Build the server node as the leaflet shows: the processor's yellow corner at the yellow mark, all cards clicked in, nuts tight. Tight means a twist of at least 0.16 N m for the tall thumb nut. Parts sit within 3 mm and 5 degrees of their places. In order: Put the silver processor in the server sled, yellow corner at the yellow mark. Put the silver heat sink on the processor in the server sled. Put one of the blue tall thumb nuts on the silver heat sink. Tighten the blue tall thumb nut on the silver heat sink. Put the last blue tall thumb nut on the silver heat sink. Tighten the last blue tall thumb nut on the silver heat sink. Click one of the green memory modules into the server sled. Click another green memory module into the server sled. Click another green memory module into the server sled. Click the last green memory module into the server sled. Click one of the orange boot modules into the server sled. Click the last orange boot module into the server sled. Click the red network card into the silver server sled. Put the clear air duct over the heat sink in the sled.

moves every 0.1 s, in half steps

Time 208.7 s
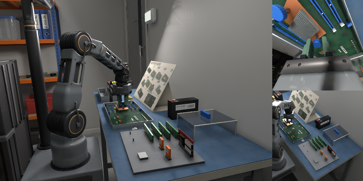C512 R480578521500600502595500469028e440495454

hold
R500500500498456499500
R500500500498412499500
R500500500501396498500
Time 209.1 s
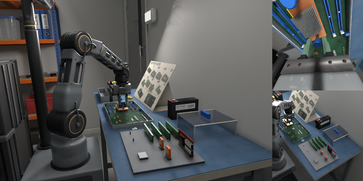C512 R480578522501600501599499511028e440495454

R500500500501396498500
R500498500500396500500
R500500500500396500500
R500500500501398498500
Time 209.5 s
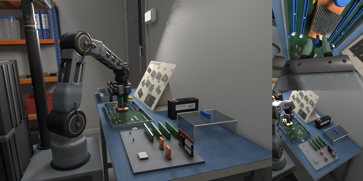C512 R480578522500600502561499579028e440495454

R500500500501398498500
R500500500498398499500
R501500498498398499500
R500500500501396498500
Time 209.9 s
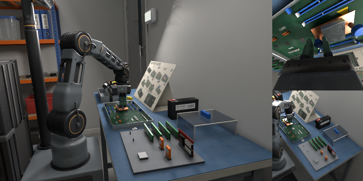C512 R480578522501600501487499599028e440495454

R500500500501396498500
R500500500500398500500
R500500500500396500500
R500500500501396498500
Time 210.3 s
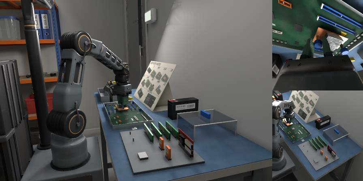C512 R480578522500600502420499561028e440495454

R500500500499396497500
R500500500499396497500
R500500500500396500500
R501498498500396500500
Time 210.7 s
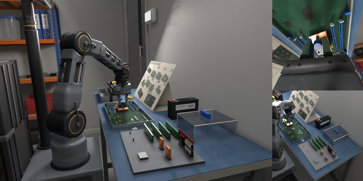C512 R480578522500600501401500486028e440495454

R501500498501398498500
R500500500501396498500
R500500500499404497485
R500500500498440499500
